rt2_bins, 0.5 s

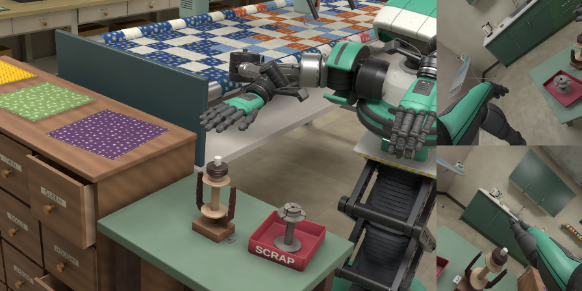R 625 -257 225, 47 -4 -88, 88 -5 47, 30, tips 56 104 74, 27 144 97, 4 154 102, -17 144 98, -40 123 85. L 525 103 309, 0 0 -100, -100 0 0, 96, tips 15 12 123, 21 -106 124, 4 -106 125, -13 -107 122, -28 -104 102. Base. Camera 1645 346 780, -76 -48 -43, -55 83 6

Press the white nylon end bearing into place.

0 89 130 154 128 128 128 176 128 128 128 128 128 128 128 128 128 128 128 128 128 128 128 128 128 128 128 128 128 0 128 128 128 128 128 128 128 128 128 128 128 128 128 128 128 128 128 128
